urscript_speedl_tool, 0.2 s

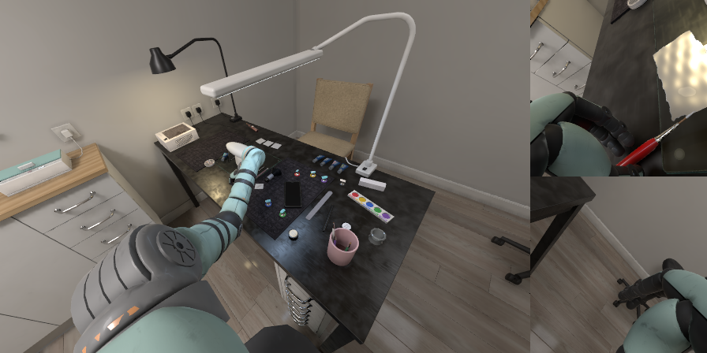R 423 449 3, 0 100 0, 71 0 70, 81, tips 13 -10 103, 18 89 104, 3 90 105. L -188 570 585, -1 100 -2, 98 1 -18, 17, tips 13 -24 104, 21 -54 105, 6 -54 105. Base. Head 46 35. Camera 586, -8 66 74, 99 12 0

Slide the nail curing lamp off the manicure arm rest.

speedl(in_tool([0.000, 0.000, 0.000, 0.00, 0.00, 0.00]), a=5) # right
rq_move(0) # right
set_thumb([0.000, 0.000, 0.000]) # right
set_index([0.000, 0.000, 0.000]) # right
set_middle([0.000, 0.000, 0.000]) # right
speedl(in_tool([0.000, 0.000, 0.000, 0.00, 0.00, 0.00]), a=5) # left
rq_move(200) # left
set_thumb([0.000, 0.000, 0.000]) # left
set_index([-0.005, 0.004, 0.000]) # left
set_middle([0.000, 0.000, 0.000]) # left
set_base([0.000, 0.000, 0.00])
set_head([0.00, 0.00])
